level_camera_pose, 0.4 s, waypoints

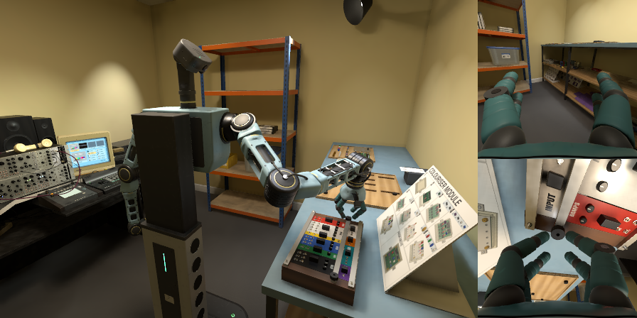R 414 469 837, 6 97 25, -98 0 22, 23, tips 18 -19 131, 19 20 131, -19 20 131, -19 -19 131. L -365 669 1218, 85 -10 51, 51 -4 -86, 112, tips 19 66 131, 19 -66 131, -19 -66 131, -19 66 131. Base. Camera 1401, -1 28 96, 100 2 0
R603617459506597525402500522023t500500500i500500500m500500500r500500500 L409667555585490551551496414112t500500500i500500500m500500500r500500500 B500500500

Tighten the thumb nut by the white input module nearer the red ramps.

R604618459508597525405500532002t500505500i500494500m500496500r500505500 L409667554
